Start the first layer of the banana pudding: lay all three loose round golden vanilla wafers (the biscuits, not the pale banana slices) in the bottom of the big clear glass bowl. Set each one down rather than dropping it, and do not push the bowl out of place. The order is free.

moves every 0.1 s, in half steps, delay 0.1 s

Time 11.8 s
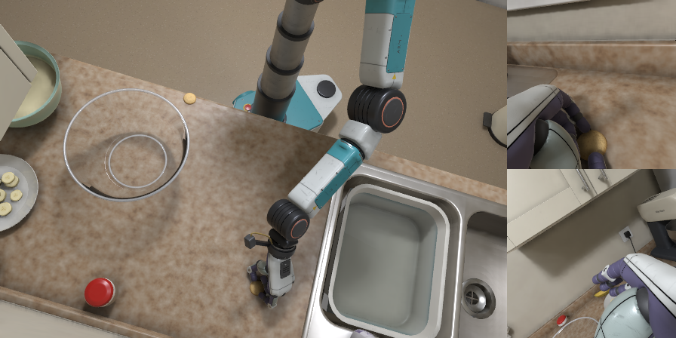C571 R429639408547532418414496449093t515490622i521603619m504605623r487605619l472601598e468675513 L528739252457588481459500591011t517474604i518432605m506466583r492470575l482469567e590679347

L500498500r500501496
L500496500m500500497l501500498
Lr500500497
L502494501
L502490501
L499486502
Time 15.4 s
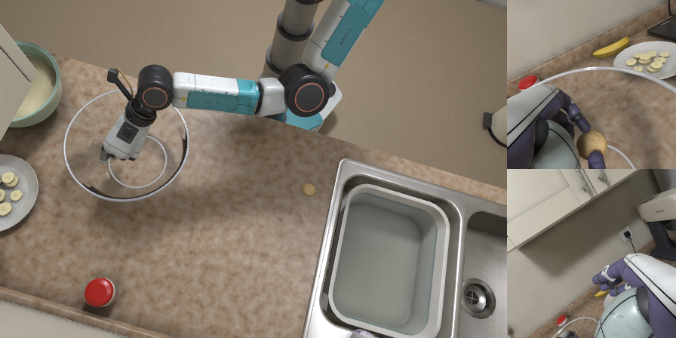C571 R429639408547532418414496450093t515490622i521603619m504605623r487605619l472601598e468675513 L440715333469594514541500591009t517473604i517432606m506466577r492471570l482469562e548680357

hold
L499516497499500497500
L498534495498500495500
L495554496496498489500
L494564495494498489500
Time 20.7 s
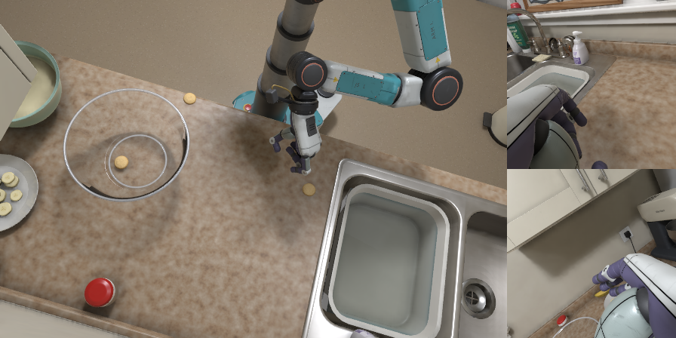C571 R429640408547532418414496449093t515490622i521603619m504605623r487605619l472601598e468675513 L544707324464589474440499580025t516483606i516421605m507464586r492469579l482468570e625678364

L595554496501472498500e556492559
L586558496500478500500e549490556
L572558496498486499500e541488550
L552550498e528490535
L531538499
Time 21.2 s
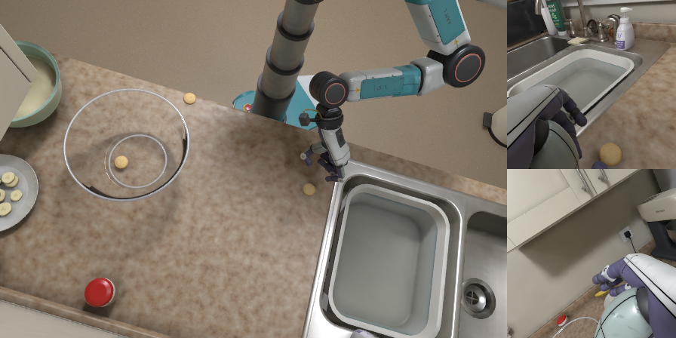C571 R429639408547532418414496449093t515490622i521603619m504605623r487605619l472601598e468675513 L567722322470590467426500567025t516483606i516421605m507464586r492469579l482468570e640676379

L515522501
hold
hold
hold
L492510489
L483524479
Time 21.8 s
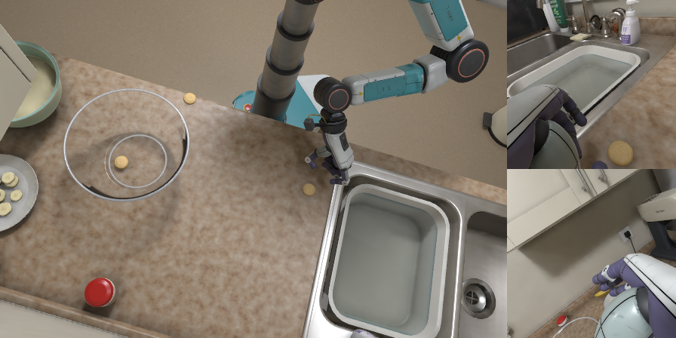C571 R429639408547532418414496449093t515490622i521603619m504605623r487605619l472601598e468675513 L570726322470590467426500567025t516483606i516421605m507464586r492469579l482468570e642675382

L478536472
L478542472e469520481
L483540479e475516486
L491532487e483512494
L495522496
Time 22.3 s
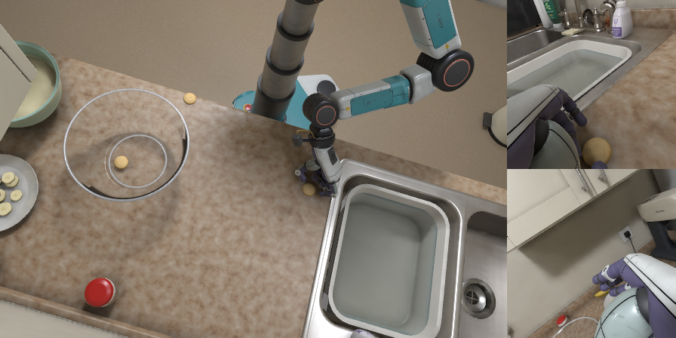C571 R429639408547532418414496450093t515490622i521603619m504605623r487605619l472601598e468675513 L564736315470590467426500567025t516483606i516421605m507464586r492469579l482468570e635680378

L500514500
hold
hold
hold
Lt500497499i501503500
L502500501t500496498i501505500
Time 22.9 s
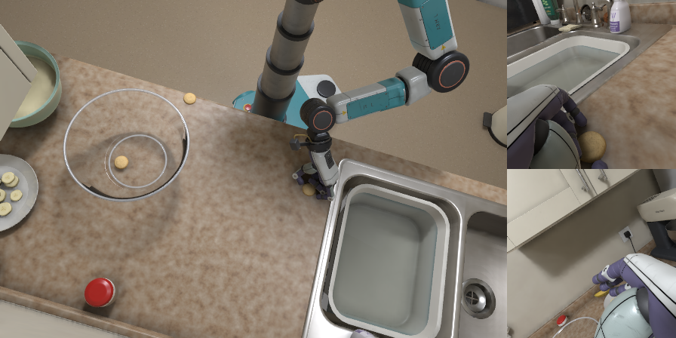C571 R429639408547532418414496450093t515490622i521603619m504605623r487605619l472601598e468675513 L564739315470590467426500568025t517482606i516421605m507464586r492469579l482468570e634681379

Lt500496498
L503498499t500496498i500505500
Lt500495499i500505500
Lt500495499i500505500
Li501505500
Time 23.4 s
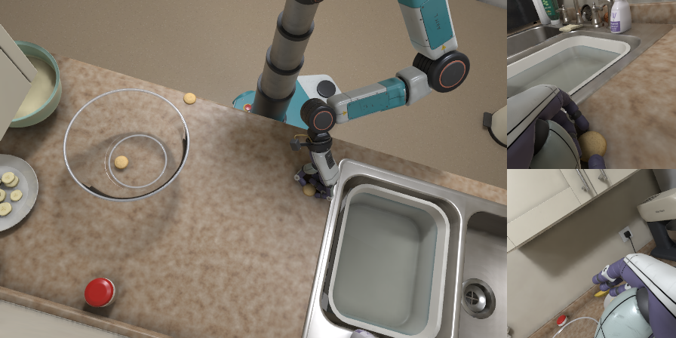C571 R429639408547532418414496449093t515490622i521603619m504605623r487605619l472601598e468675513 L564739315470590467426500567015t517476604i517428605m507464586r492469579l482468570e634681379

Li501505500
Lt500501500i500502499r500500499
Lt500499500i500502499m500501496r500501496l501501497
Lm500502496l501501496
Lt501496499i501504499m500502496r500501496
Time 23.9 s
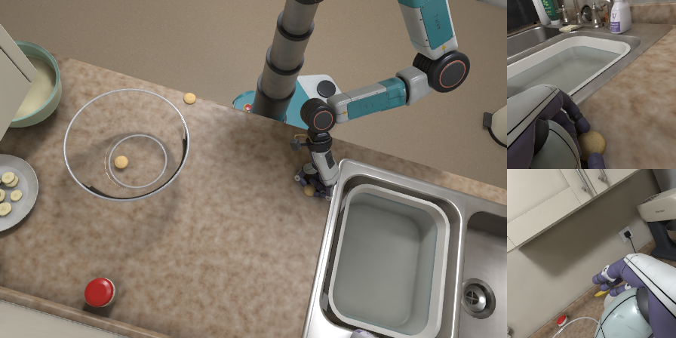C571 R429639408547532418414496449093t515490622i521603619m504605623r487605619l472601598e468675513 L564739315470590467426500567012t517475604i518432605m507464585r492469577l482468569e634681379

Lm500502496r500501496l501501496
L500498500t500496499m500502496r500501496l501500496
Lt500498499i500503499m500501496r500501496
L500498500m500500497r500501496
L500496500r500500497
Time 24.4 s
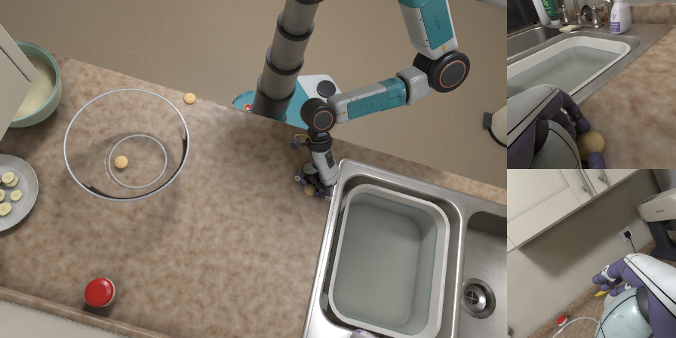C571 R429639408547532418414496449093t515490622i521603619m504605623r487605619l472601598e468675513 L564739315470590467426500567009t518474604i518432605m507467579r492471571l483469563e634681379

L500494500
L500490500
L500486500
L495472502
L485456504e498494486
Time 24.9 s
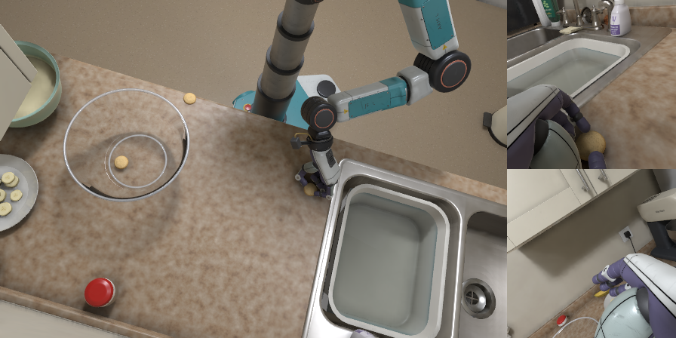C571 R429639408547532418414496449093t515490622i521603619m504605623r487605619l472601598e468675513 L564736315470590467426500567010t518474604i518432605m507467577r492470570l483469562e634681378

L466436506500506500500e493490472
L448422507500514500500e487490463
L434422509500522500500e478490457
L423428513502528501500e470492451
L414436513502532501500e460494448
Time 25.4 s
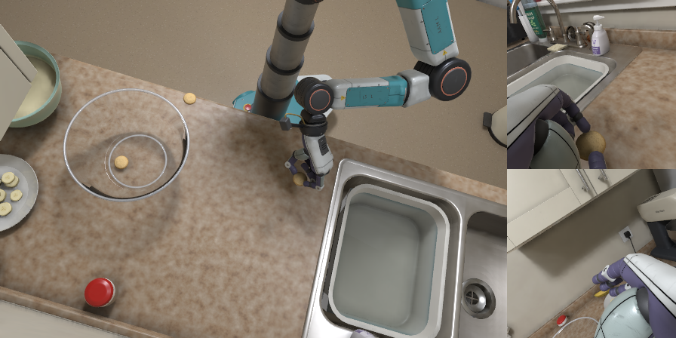C571 R429639408547532418414496450093t515490622i521603619m504605623r487605619l472601598e468675513 L551718317466590471435500576010t518474604i518432605m507467577r492470570l483469562e631678371

L408444512500534500500e453496449
L405452513500536500500e450496452
L405458515500538500500e448496456
L405466515500540500500t499498499i501504499l500500501e446498459
L405472515501540503500e445500466
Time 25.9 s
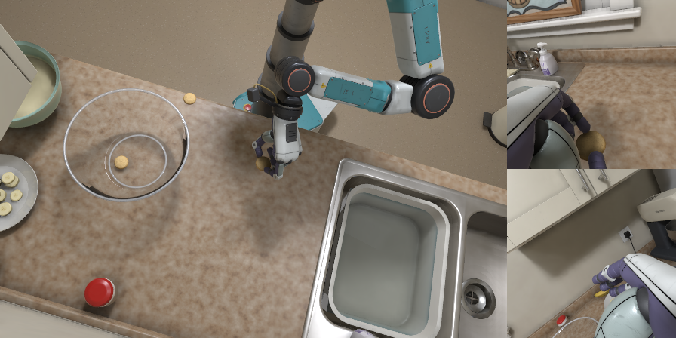C571 R429639408547532418414496450093t515490622i521603619m504605623r487605619l472601598e468675513 L525704322459590484464500593010t518474604i518432605m507467577r492470570l483469562e618677357

L405476515501538503500t499497499i501505498m500500499r500500497l501500500e443502471
L403480514502538501500t499496499i501506498m500500497l501500499
L400486515500540500500m500501497r500500496l501500498
L398490514500538500500m500501497
L396496515501538498500t500496498r499500496l501500499
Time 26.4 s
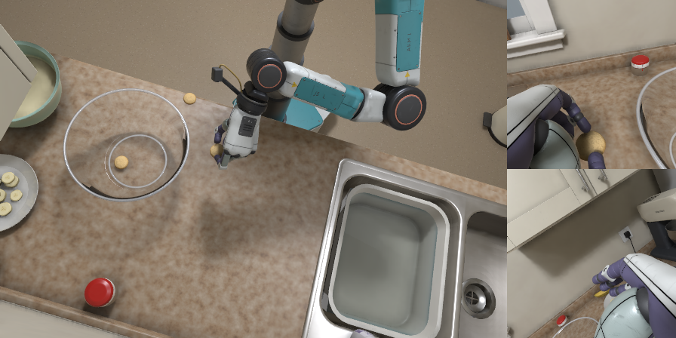C571 R429639408547532418414496450093t515490622i521603619m504605623r487605619l472601598e468675513 L498699326457590499499500600009t517474605i518432605m507467575r492471568l483469560e601678350

L393500516501538494500
L390508517500534491500
L390516517498532490500
L392526518497528492500e404498506
L397536518497524492500
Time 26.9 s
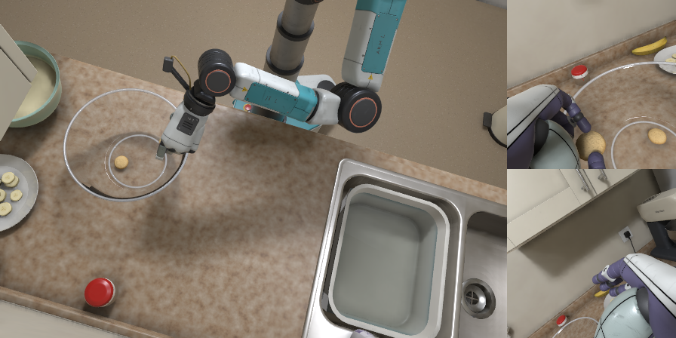C571 R429640408547532418414496450093t515490622i521603619m504605623r487605619l472601598e468675513 L469701331466593511531500595009t517474604i518432605m507468574r492471566l483469559e576680348

L411548516497514492500
L428556513496506494500
L451552510497502496500
L471542506
L488524503500498500500
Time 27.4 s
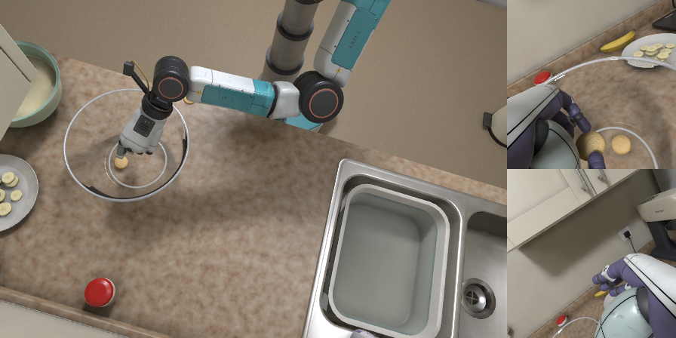C571 R429640408547532418414496450093t515490622i521603619m504605623r487605619l472601598e468675513 L450713335473596512540500591009t517474604i518432605m507468574r492471566l483469559e556680354

L499510502t500497499i500504498r500500499l501500501
L502502501t500498499m500499502r500500501l501500503
Lm500499503r500500502
L500502500m500499503l501500504
L500516500499500497500m500500503r499500501
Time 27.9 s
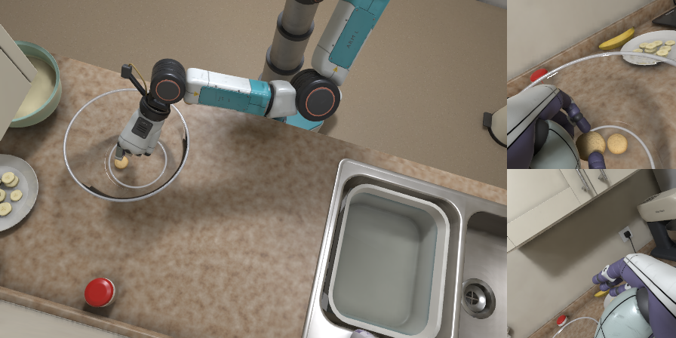C571 R429639408547532418414496450093t515490622i521603619m504605623r487605619l472601598e468675513 L449715335473596512540500592009t517474605i518432605m507467576r492471568l483469561e555681355

L502534501496500494500
L501552503495500491500
L501564503494502489500
L502564501
L500552500499500497500e496506509
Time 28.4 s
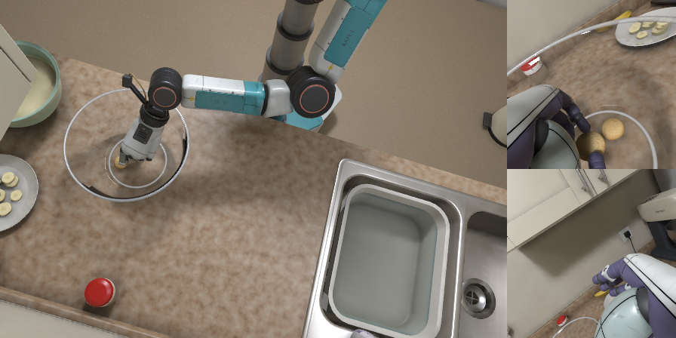C571 R429639408547532418414496450093t515490622i521603619m504605623r487605619l472601598e468675513 L449728335481598509541500591009t517474605i517432605m507467578r492471570l483470562e553683358

L500536500
L500524500
L502516501
L502510501
L500506500
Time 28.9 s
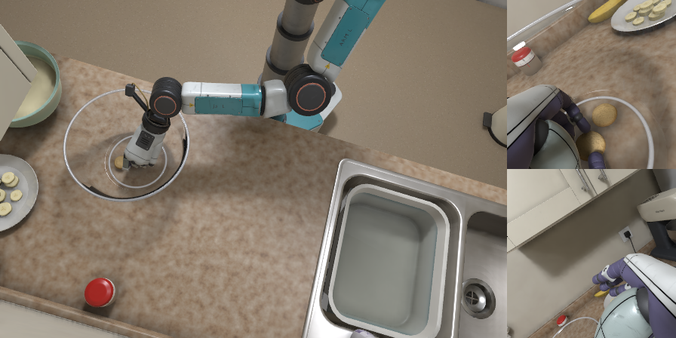C571 R429639408547532418414496450093t515490622i521603619m504605623r487605619l472601598e468675513 L450736335481598508540500592009t517474605i517432605m507467578r492471570l483470562e552684360

hold
Lt500497499i500502500
hold
Ll500499501
Lt501501500i500499500m500499503r500499502l500499502
Lt500506503i499494501r500499503l500500504
Lt499506501i499491501m500499503r500500505l501500505
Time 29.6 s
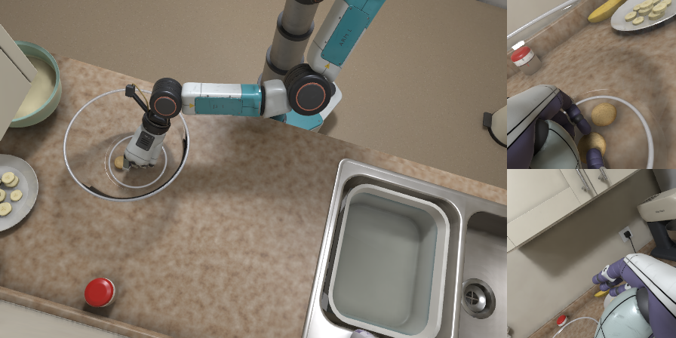C571 R429639408547532418414496450093t515490622i521603619m504605623r487605619l472601598e468675513 L449737335481598508540500592004t517470603i518435604m507467578r492471570l482469563e552685360

Lt499507503i499491501m500499503r500500505l500500505
Lt499505501i499495500m500499503r500499503l500499502
Lt500503500m499498506r500499502l500499502
Lt500501499l500499502
Ll500499503
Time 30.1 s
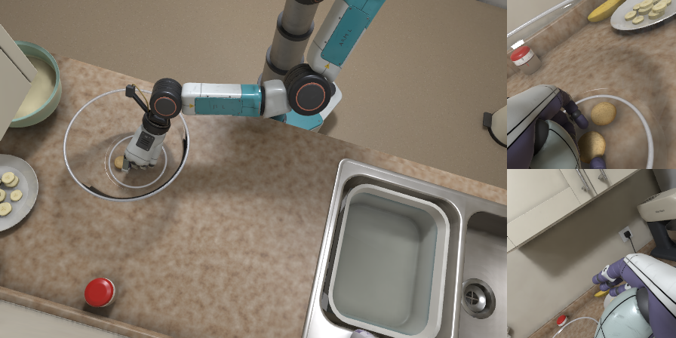C571 R429639408547532418414496450093t515490622i521603619m504605623r487605619l472601598e468675513 L449737335481598508540500592019t516479605i517426605m507465584r492469577l482469568e552685361

Lm500499501
hold
hold
L502482501t500503501i500497500
L502462501t499504502i499496500
L503438504
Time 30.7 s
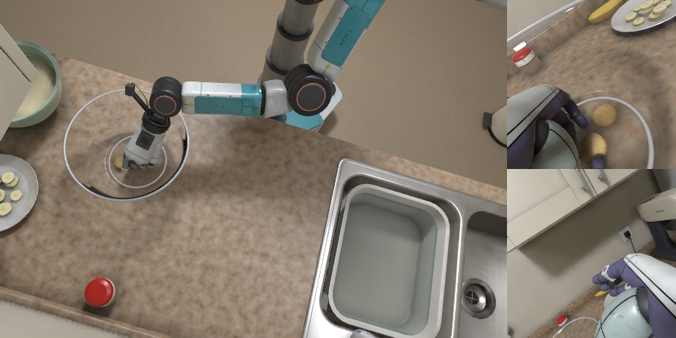C571 R429640408547532418414496449093t515490622i521603619m504605623r487605619l472601598e468675513 L450735335481598508540500592021t517480605i517424605m506464587r492469578l482468570e552684360

L506422505500502500500
L512408512501510503500t500501500i500499500e519480469
L519402520503518504500e529476463
L528408524504526506500
L532418531506532507500
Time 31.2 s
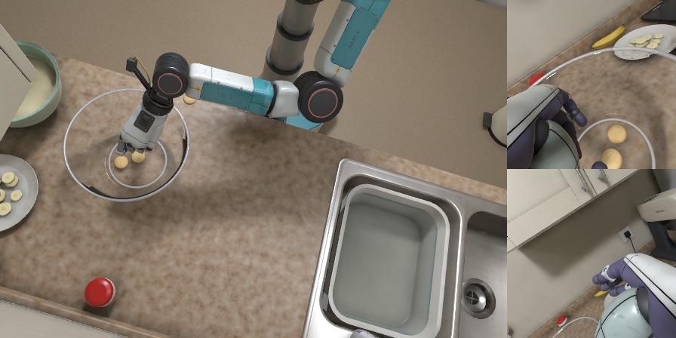C571 R429639408547532418414496449093t515490622i521603619m504605623r487605619l472601598e468675513 L453712338479597511548500587026t516483607i516421605m506464587r492469578l482468570e556680354

L538432538506536507500
L540442541507536508500
L543458545507536508500
L547470546508536506500
L549482547508536506500
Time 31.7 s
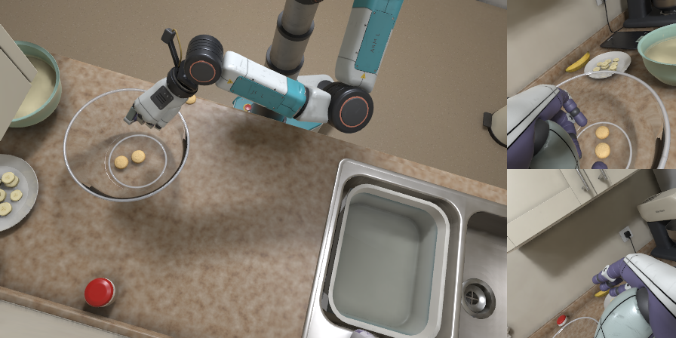C571 R429639408547532418414496449093t515490622i521603619m504605623r487605619l472601598e468675513 L463696349478595523574501567026t516483607i516421605m506464587r492469578l482468570e570676346

L549490547509536504500
L546502548509536504500
L546512548509536504500
L547522546509536504500e551482491
L545528545508536502500
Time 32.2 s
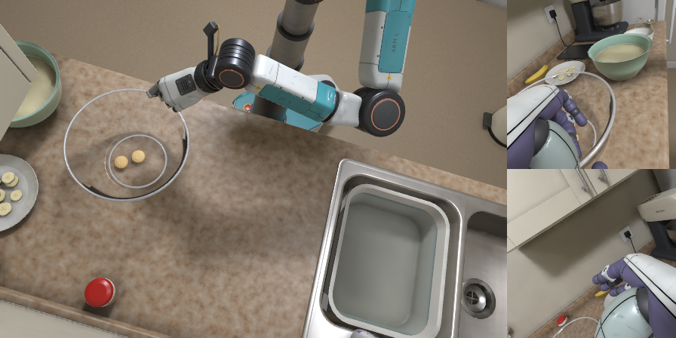C571 R429639408547532418414496449093t515490622i521603619m504605623r487605619l472601598e468675513 L477696363484592537592500539026t516483607i516421605m506464587r492469578l482468570e585673342

L542538542508534502500
L539548540506534501500
L536562537504536500500
L531574532503536499500
L523580522502532501500
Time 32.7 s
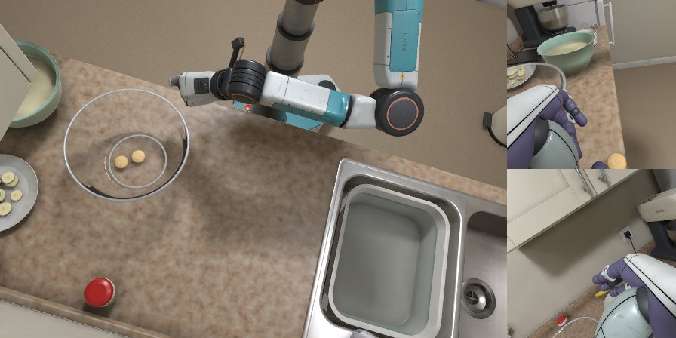C571 R429639408547532418414496449093t515490622i521603619m504605623r487605619l472601598e468675513 L488709374497589545600500506026t516483607i516421605m506464587r492469578l482468570e594670342

L512576512502526501500
L505562504500520500500
L500542500498512499500
L499520497
L500506500500502500500
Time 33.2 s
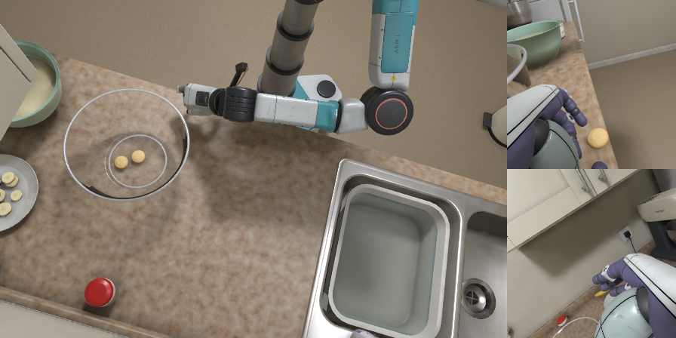C571 R429639408547532418414496450093t515490622i521603619m504605623r487605619l472601598e468675513 L491726376506589545599500487026t516483607i516421605m506464587r492469578l482468570e593675345

L500500500
hold
hold
hold
L488510507
L474524514
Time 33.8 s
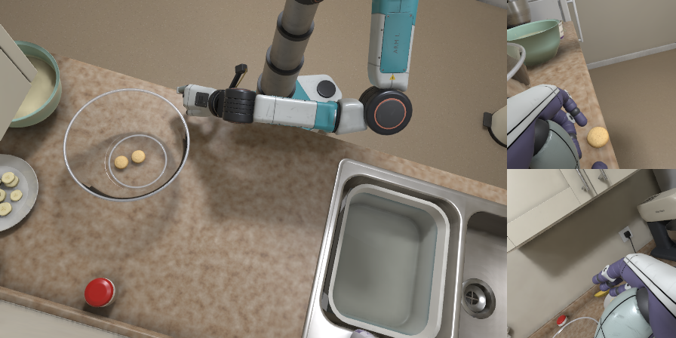C571 R429639408547532418414496450093t515490622i521603619m504605623r487605619l472601598e468675513 L490726376506589545599500487026t516483607i516421605m506464587r492469578l482468570e592676345

L465536519
L463544518497498501500
L471542515
L482532509
L491522505
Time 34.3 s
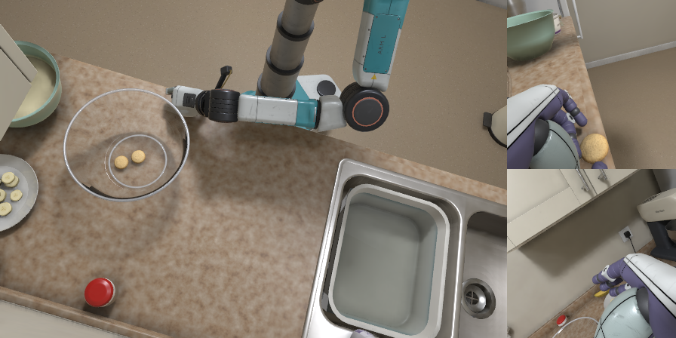C571 R429640408547532418414496450093t515490622i521603619m504605623r487605619l472601598e468675513 L482736381506590544599500487026t516483607i516421605m506464587r492469578l482468570e584683351

L499516502
L502508501
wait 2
L502502501t499498499i500502500
L502500501t500495498i501505500
Lt501492498i501508500
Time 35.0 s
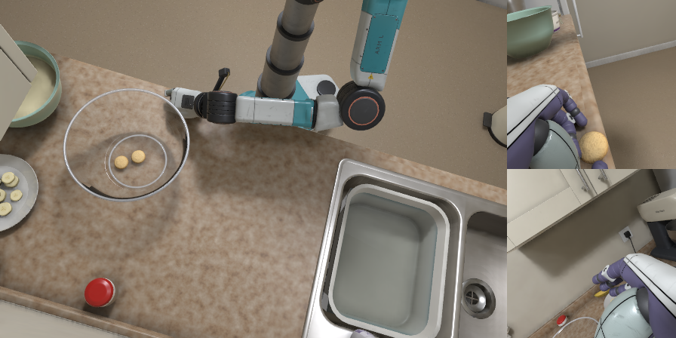C571 R429639408547532418414496450093t515490622i521603619m504605623r487605619l472601598e468675513 L481739381506590544599500487024t517482606i516422605m506464587r492469578l482468570e582684352

L502498501t501490498i501510500
Lt500496500i500501500
Lt500498499i500503499m500501498r500500498l501500499
Lt500503500m500500499r499500500l500499500
Lt500501499i500504499m500501497r500500497l501500498
